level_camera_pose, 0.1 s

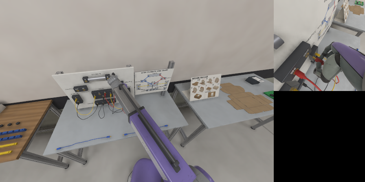R -150 605 650, -39 84 37, 91 29 30, 0, tips 18 36 104, 19 60 104, 7 32 70, -8 28 64, -17 31 56. Base. Camera 920, 0 70 72, 100 0 0
R462651413461584537591529530000t500500500i500500500m500500500r500500500l500500500 B500500500

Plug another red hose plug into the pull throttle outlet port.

R462652416461585535588524540000t501502499i501494497r500500499l501500501
